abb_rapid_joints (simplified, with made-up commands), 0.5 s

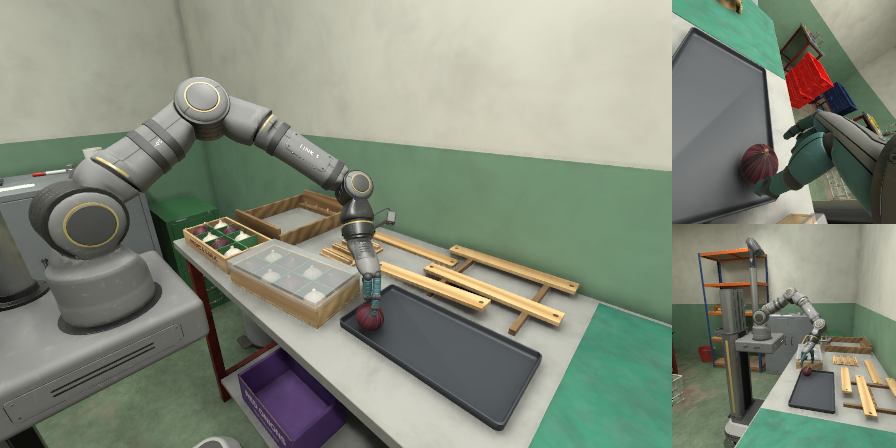R joints -9 52 -41 90 -5 57 108, 427 -259 835, 0 -1 -100, -62 -79 1, 45, tips 12 0 105, 12 79 105, 5 37 62. Torso joints 522. Base. Camera 43 -596 1204, 62 69 -38, 73 -68 -4
MoveAbsJ [-8.5,52.1,-41.3,89.6,-5.3,57.4,108.4], v10, fine, tool0;
g_MoveTo 45.2;
Set_thumb [12.5,-0.1,104.7];
Set_index [12.2,78.7,105.3];
Set_middle [5.2,36.7,62.3];
Set_torso [522.4];
Set_base [0.0,0.0,0.0];

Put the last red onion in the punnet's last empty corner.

MoveAbsJ [-8.0,54.9,-40.3,89.2,-4.3,55.4,109.6], v30, fine, tool0;
g_MoveTo 42.5;
Set_thumb [12.5,1.0,104.7];
Set_index [12.2,77.5,105.3];
Set_middle [5.2,36.8,61.9];
